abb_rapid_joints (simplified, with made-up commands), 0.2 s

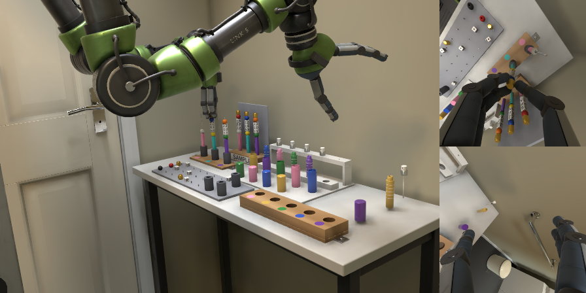R joints 16 2 118 9 -104 13, 578 -348 300, 78 -24 -58, 47 -39 79, 126, tips 0 -75 146, 12 74 147, -12 74 147. L joints 3 22 76 -24 -66 -140, 653 295 168, 0 -1 -100, 77 64 -1, 5, tips 0 12 145, 12 -13 147, -12 -8 146. Torso joints 779. Base. Camera -174 -952 416, 55 80 -24, 81 -58 -7
T_ROB_R: MoveAbsJ [16.1,2.2,117.6,9.0,-103.8,13.4], v10, fine, tool0;
T_ROB_R: g_MoveTo 126.1;
T_ROB_R: Set_thumb [0.0,-74.9,145.6];
T_ROB_R: Set_index [11.5,73.7,146.7];
T_ROB_R: Set_middle [-11.5,73.7,146.7];
T_ROB_L: MoveAbsJ [3.4,21.7,75.6,-24.3,-65.7,-139.6], v10, fine, tool0;
T_ROB_L: g_MoveTo 5.5;
T_ROB_L: Set_thumb [0.0,11.9,145.0];
T_ROB_L: Set_index [11.5,-13.1,147.2];
T_ROB_L: Set_middle [-11.5,-8.3,146.1];
Set_torso [779.4];
Set_base [0.0,0.0,0.0];

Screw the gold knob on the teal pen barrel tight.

T_ROB_R: Set_index [11.5,73.6,146.8];
T_ROB_R: Set_middle [-11.5,73.6,146.8];
T_ROB_L: MoveAbsJ [0.9,28.0,65.8,-38.3,-83.6,-103.5], v300, fine, tool0;
T_ROB_L: g_MoveTo 11.4;
T_ROB_L: Set_thumb [0.0,14.7,144.9];
T_ROB_L: Set_index [11.5,-16.3,146.8];
T_ROB_L: Set_middle [-11.5,-11.3,145.8];
Set_base [0.0,0.1,0.0];
